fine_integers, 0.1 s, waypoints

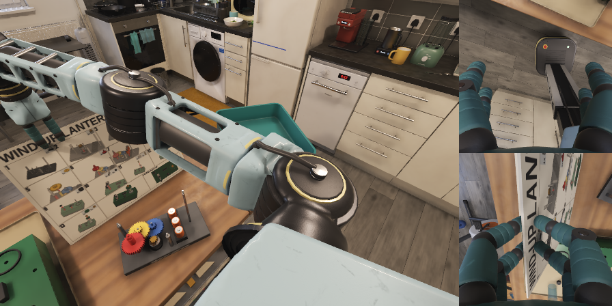R 667 -257 269, 11 -4 -99, -95 30 -11, 2, tips 18 -13 131, 19 6 129, -19 6 130, -19 -13 132. L 329 228 344, 0 0 -100, 0 -100 0, 112, tips 19 66 131, 19 -66 131, -19 -66 131, -19 66 131. Base. Head -65 44. Camera 89 -74 622, 30 -65 -70, -91 -42 0
66680,-25732,26940,-18134,24850,-1493,224,1849,-1251,13082,1857,593,12920,-1857,552,12978,-1857,-1262,13174,32898,22797,34405,31408,14,-20,11170,1858,6611,13104,1857,-6607,13105,-1857,-6607,13105,-1857,6614,13101,0,0,0,-11350,7690

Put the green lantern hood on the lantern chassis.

66664,-25720,27006,-17997,24831,-1687,2099,1849,-2059,13068,1857,1693,13020,-1857,1888,13095,-1857,-1862,13074,32886,22796,34403,31412,14,-2,11170,1858,6611,13104,1857,-6606,13105,-1857,-6607,13105,-1857,6614,13101,-8,14,0,-11383,7684
